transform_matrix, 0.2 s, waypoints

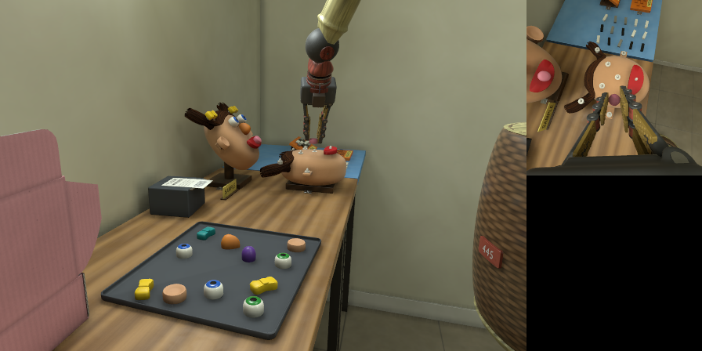R 426 -583 184, 0 -51 -86, -100 0 0, 23. Camera 533 557 360, 3 -97 -26, -100 -4 0
matrix: 0.001 -1.000 -0.004 0.426 -0.860 0.001 -0.511 -0.583 0.511 0.004 -0.860 0.184; gripper: 0.023

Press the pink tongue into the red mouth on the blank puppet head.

matrix: -0.009 -1.000 -0.018 0.390 -0.856 0.017 -0.517 -0.618 0.517 0.010 -0.856 0.188; gripper: 0.013
